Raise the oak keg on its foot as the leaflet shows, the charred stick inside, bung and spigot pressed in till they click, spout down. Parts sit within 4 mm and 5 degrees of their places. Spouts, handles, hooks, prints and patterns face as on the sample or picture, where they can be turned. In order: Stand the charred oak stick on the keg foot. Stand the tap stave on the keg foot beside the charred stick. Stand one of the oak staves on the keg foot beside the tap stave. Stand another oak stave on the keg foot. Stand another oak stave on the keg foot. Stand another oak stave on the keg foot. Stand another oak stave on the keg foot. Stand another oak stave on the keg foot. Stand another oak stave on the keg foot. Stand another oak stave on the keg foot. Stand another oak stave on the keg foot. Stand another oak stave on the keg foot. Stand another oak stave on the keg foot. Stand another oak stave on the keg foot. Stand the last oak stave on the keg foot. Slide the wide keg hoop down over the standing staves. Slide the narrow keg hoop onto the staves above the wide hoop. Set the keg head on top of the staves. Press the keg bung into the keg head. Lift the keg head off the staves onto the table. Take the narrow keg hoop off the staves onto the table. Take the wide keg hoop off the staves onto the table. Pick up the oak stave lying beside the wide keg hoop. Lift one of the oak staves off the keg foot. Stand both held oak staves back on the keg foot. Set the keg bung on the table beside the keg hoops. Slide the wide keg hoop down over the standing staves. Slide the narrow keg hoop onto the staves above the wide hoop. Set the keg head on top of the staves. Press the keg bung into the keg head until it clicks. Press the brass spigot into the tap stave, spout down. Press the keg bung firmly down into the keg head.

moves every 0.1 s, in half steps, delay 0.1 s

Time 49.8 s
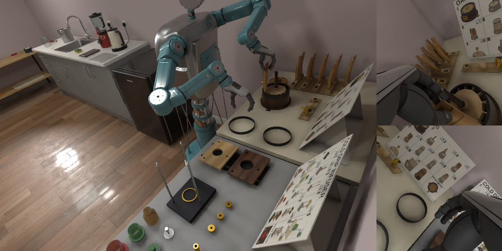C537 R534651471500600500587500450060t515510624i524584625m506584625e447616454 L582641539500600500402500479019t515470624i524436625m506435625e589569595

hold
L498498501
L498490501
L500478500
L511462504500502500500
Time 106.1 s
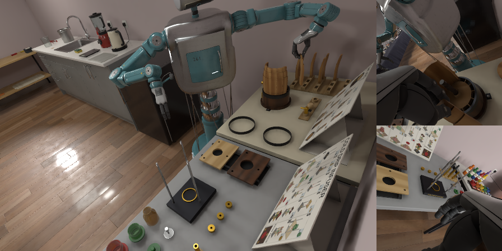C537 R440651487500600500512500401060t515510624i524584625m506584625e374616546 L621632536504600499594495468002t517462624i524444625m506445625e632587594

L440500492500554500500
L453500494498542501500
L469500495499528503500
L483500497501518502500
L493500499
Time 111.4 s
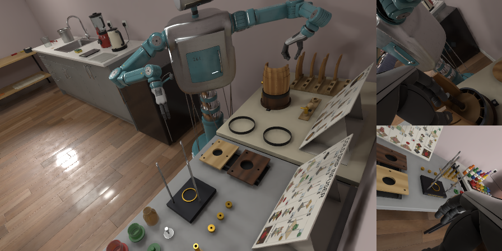C537 R440651487500600500512500401060t515510624i524584625m506584625e374616546 L617630537500600501593500462018t515470624i523437625m506437625e632586592

L576502527500418500500
L576504527499416498500e488536566
L579504528501416497500e485536561
L579504528501418497500e483534555
L579504528501418497500e482532549
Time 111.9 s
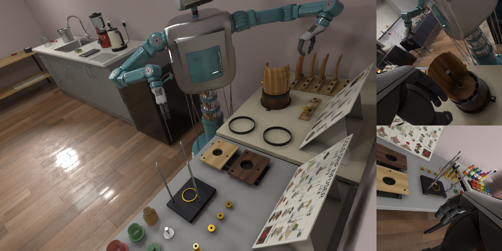C537 R440651487500600500512500401060t515510624i524584625m506584625e374616546 L638631544500600501593500537018t515470624i523437625m506437625e629595609

L576504527501418497500e481524547
L576506527501418497500e480518546
L579510528501416497500e480518541
L579516528501416497500e482518536
L578520526501418497500e481514534
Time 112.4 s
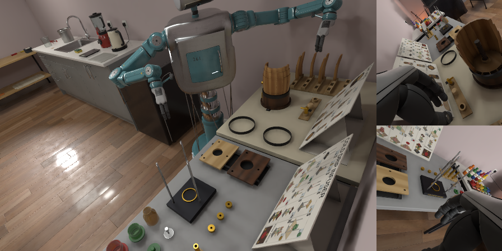C537 R440651487500600500512500401060t515510624i524584625m506584625e374616546 L659633551500600502541498591018t515470624i523437625m506437625e624601620

L576524527501418497500e482512531
L578526526502418499500e482510527
L579528528502416499500e489504519
L578528526502416499500e490500516
L575528525502420499500e496498506
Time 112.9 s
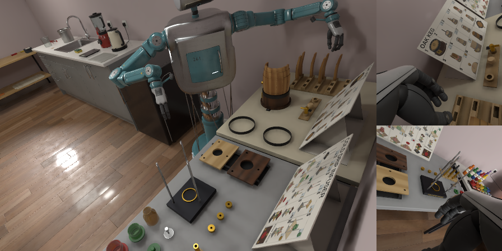C537 R440651487500600500512500401060t515510624i524584625m506584625e374616546 L680640559497600503466496594018t515470624i523437625m506437625e621602626

L570530524502424499500
L558534518504438498500
L545540514503454496500
L526544507501472497500
L511546504500488500500
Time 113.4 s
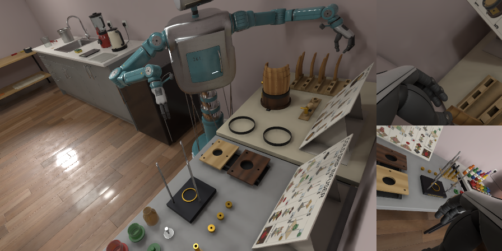C537 R440651487500600500512500401060t515510624i524584625m506584625e374616546 L694650564497600503424496565018t515470624i523437625m506437625e622601624

L502538499500496500500
L499526498
L499512498
L500504500
hold
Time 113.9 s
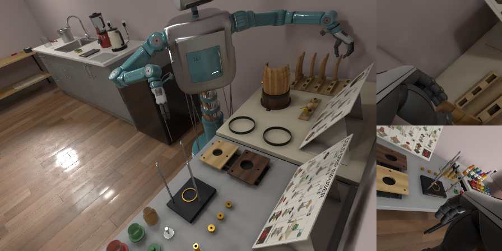C537 R440651487500600500512500401060t515510624i524584625m506584625e374616546 L694656563497600503423496564018t515470624i523437625m506437625e622602624

hold
hold
hold
L500502500t500499500i500502500m500501500
L499504498t500496500i500505500m500504500
hold
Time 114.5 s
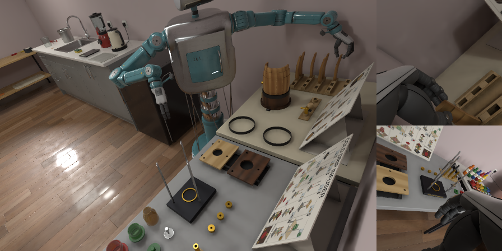C537 R440651487500600500512500401060t515510624i524584625m506584625e374616546 L694656563497600503423496564016t515469624i523439625m506438625e622602624

Li500505500m500504500
Lt500497500i500505500m500504500
L500500500t500497500i500505500m500504500
Li500506500m500504501
Lt501500500i500502499m501500500
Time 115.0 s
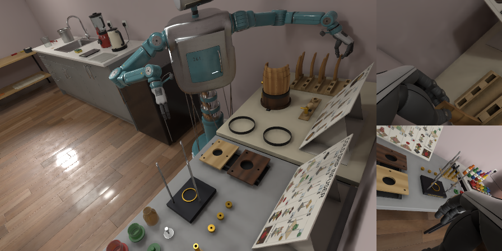C537 R440651487500600500512500401060t515510624i524584625m506584625e374616546 L694656563497600503423496564007t515466624i524445626m506443626e622602624

Lt503479492i498511495m499509495
L501498502t506459477i495520489m498518488
L500488500t509448463i493527484m498525483
L500476500t509450464
L500456500i493528484m497525484e502498499
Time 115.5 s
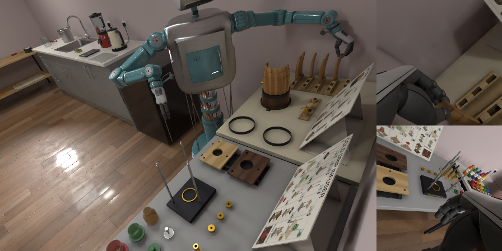C537 R440651487500600500512500401060t515510624i524584625m506584625e374616546 L694654563497600503423496564003t515463623i524446625m506444624e622601624

L497438499500502500500
L491428491500512500500
L481428480501524502500
L466440463501544502500
L450454449500560500500
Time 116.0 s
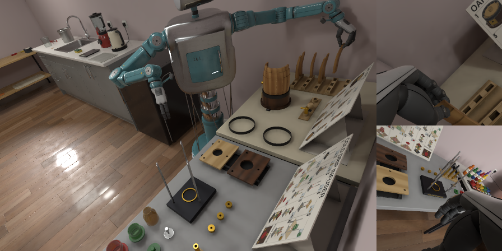C537 R440651487500600500512500401060t515510624i524584625m506584625e374616546 L690637559497600503436495577003t515462623i524446626m506444624e623598623

L437468444500574500500e508500480
L427480447500582500500e511500477
L419490458500584500500e508504480
L411496468501584502500
L407498479501584502500
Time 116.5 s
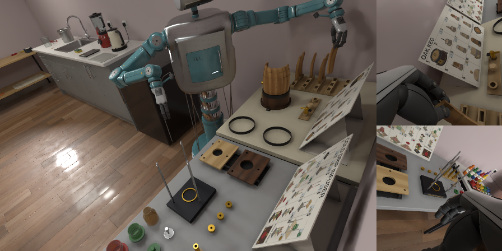C537 R440651487500600500512500401060t515510624i524584625m506584625e374616546 L670632547501600504503495600003t515462623i524446626m506444625e626598618

L404500487501586502500
L402502491501586502500
L402502491501584502500e505502487
L403502492501584502500
L403502492501586502500t509452466i493529483m498526483
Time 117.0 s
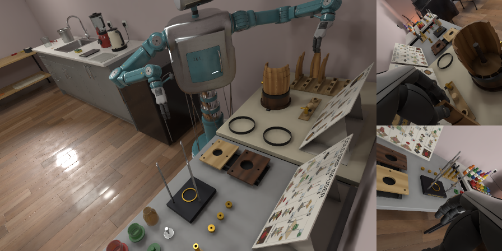C537 R440651487500600500512500401060t515510624i524584625m506584625e374616546 L645631544504600503572495569003t515462623i524446626m506444625e627598615

L403502492501586502500
L404502492501584502500
L410502493501578502500
L417500494501570502500
L431500496501558502500
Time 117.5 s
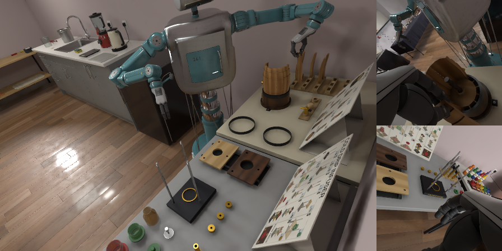C537 R440651487500600500512500401060t515510624i524584625m506584625e374616546 L620632542505600500600495502003t515463623i524446626m506444624e630593607

L446500495501546502500
L465500497501532502500
L479500497500520500500
L491500500500508500500
hold
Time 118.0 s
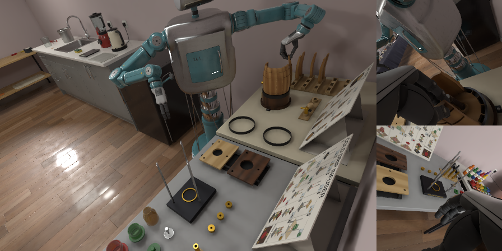C537 R440651487500600500512500401060t515510624i524584625m506584625e374616546 L611632541504600499597496475003t515463623i524446626m506444624e631590601

hold
hold
L498502496501498502500
L496504493503494505500
L496508488505492506500
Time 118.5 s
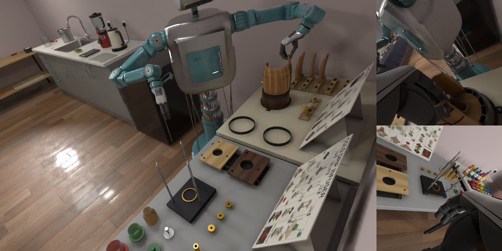C537 R440651487500600500512500401060t515510624i524584625m506584625e374616546 L611632541502600500598498478003t515463623i524446626m506444624e632590601

L496512488506490508500
L496514491504492507500
L496514493
L498512496
L497508499499500498500
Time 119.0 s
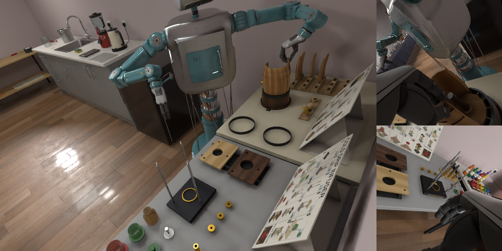C537 R440651487500600500512500401060t515510624i524584625m506584625e374616546 L610635539498600503598503482003t515463623i524446626m506444624e632589599

L498506501500500496500
L498504501499500494500
L500508500
L500510500i493530482
L500516500501500502500
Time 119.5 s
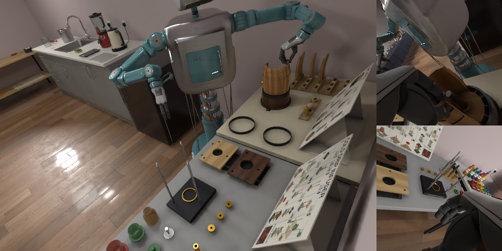C537 R440651487500600500512500401060t515510624i524584625m506584625e374616546 L610637539501600502598499482003t515463623i524446625m506444624e632589599

L502518499500500504500
L502516499
L503512501501500502500
L503508501
hold
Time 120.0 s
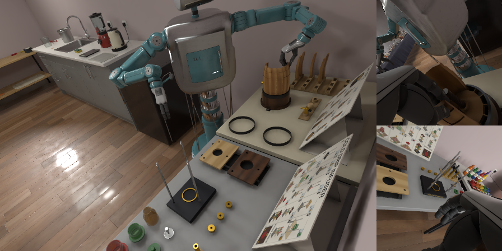C537 R440651487500600500512500401060t515510624i524584625m506584625e374616546 L610641539498600503598502482003t515463623i523446625m506444624e632589599

hold
Lt506461478i495523488m498520488
Lt502485495i498508497m499507497
L500500500t500501500i500499500m500499500
Lt500501500i500499500
Lt500501500i500498500m500498500
Lt500501500i500498500m500498500
Lt500504500i500493500m500494500
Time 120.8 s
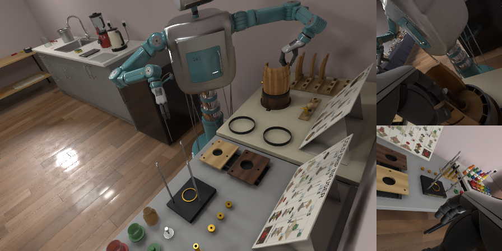C537 R440651487500600500512500401060t515510624i524584625m506584625e374616546 L610641539499600503598502482008t515466624i523443626m506442625e632589599

Lt500505500i500493499m500494500
Lt500504500m500496500
Lt500501501i500498500
Lm500501500
hold
